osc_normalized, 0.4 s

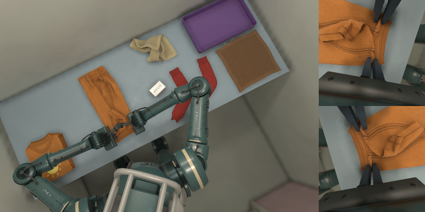R 319 -64 817, 0 24 -97, 100 1 1, 8. L 315 51 818, 0 -22 -98, -100 0 0, 8. Base. Camera 207 -154 2061, 12 -6 -99, -45 -89 0

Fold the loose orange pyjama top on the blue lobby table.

[0.003, 0.005, 0.000, -0.007, -0.001, 0.002, 0.94, 0.002, 0.004, 0.006, 0.002, 0.005, 0.001, 0.92, 0.000, 0.000, 0.000]
